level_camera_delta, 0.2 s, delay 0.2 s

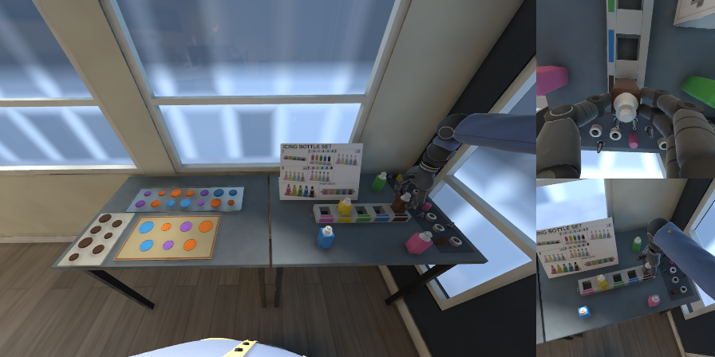R 625 622 551, 0 100 0, 0 0 100, 40, tips 0 -32 176, 15 31 178, -15 31 178. Base. Camera 1526, 0 66 75, 100 1 0

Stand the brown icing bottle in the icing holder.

R500522500500500500485t500511497i500490498m500490498 B500500500
